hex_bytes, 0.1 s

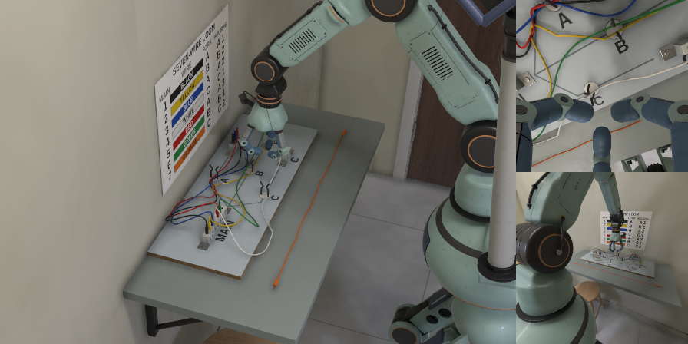R 38 1133 1552, -2 100 1, 98 2 21, 20, tips 0 -18 133, 16 9 133, -16 9 132. Base. Camera 1254, 1 61 79, 100 -2 0

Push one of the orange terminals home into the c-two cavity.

8D18F57FC7FB7FB88FDBE800800800800800800800800800800800800
